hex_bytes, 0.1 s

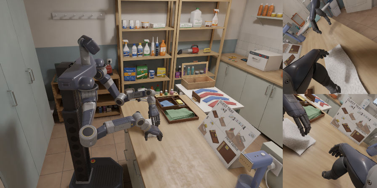R 81 834 998, -5 99 13, 95 0 30, 67, tips 15 6 125, 21 88 125, 4 88 125, -13 89 122, -28 90 109. L 91 871 1235, 0 100 0, -24 0 97, 96, tips 15 18 120, 21 -112 121, 4 -113 122, -13 -113 118, -28 -110 99. Base. Camera 927, 0 45 90, 100 -1 0

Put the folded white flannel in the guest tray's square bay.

8008008008008008004C48008008008008008008008008008008008008008008007DE8037FE7FF8037BF000800800800800800800800800800800800800800800800800800800
